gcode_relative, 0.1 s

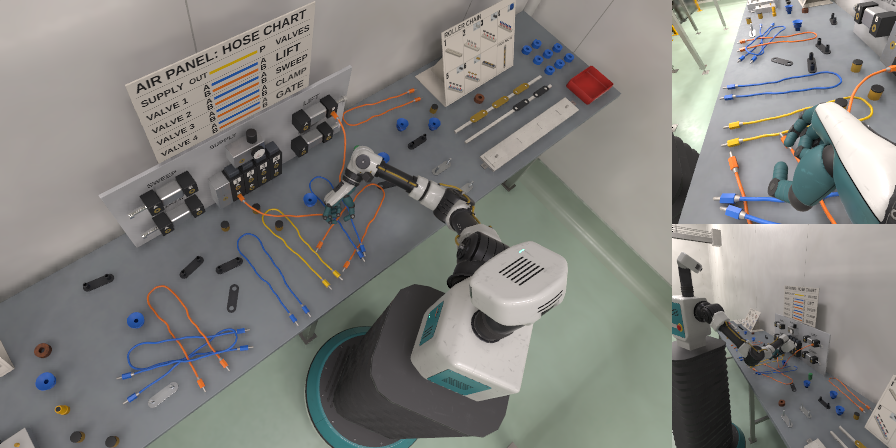R 369 -319 962, -44 49 -75, 79 61 -6, 10, tips 17 29 107, 18 65 108, 6 43 74, -10 41 66, -21 39 60. Base. Camera 284 337 2301, 7 -43 -90, -92 -37 11

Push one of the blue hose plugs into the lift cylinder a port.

G91 G1 X-6.9 Y2.4 Z-5.0 A-0.9 B-1.4 C4.3 S10.8
